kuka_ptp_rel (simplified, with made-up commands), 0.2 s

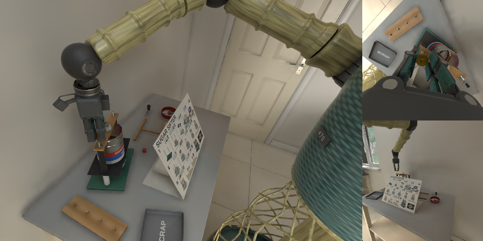R joints 107 14 58 85 -69 -65 -152, 808 52 303, 0 0 -100, 54 -84 0, 27. Torso joints 799. Base. Camera 488 408 720, 12 -78 -61, -96 -26 14

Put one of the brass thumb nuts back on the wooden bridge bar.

PTP_REL {A1 -1.08, A2 0.02, A3 0.40, A4 -0.47, A5 -0.73, A6 -0.28, A7 -1.14}
GRIP(17.0)
SET_torso({t1 -0.9})
